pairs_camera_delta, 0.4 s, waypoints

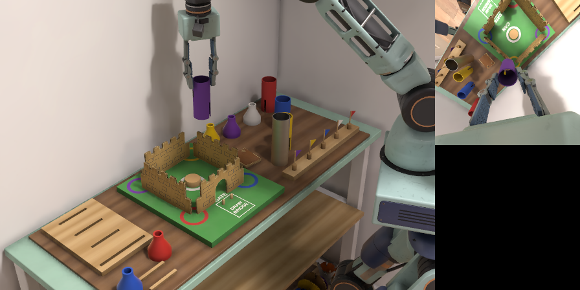R -43 -175 1588, 2 84 54, -96 16 -22, 46. Base. Camera 986, -2 -84 -54

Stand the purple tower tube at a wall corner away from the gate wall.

position x=-119 y=+56 z=-62 rotation rx=+0.2 ry=+9.0 rz=+6.3 grip=-3
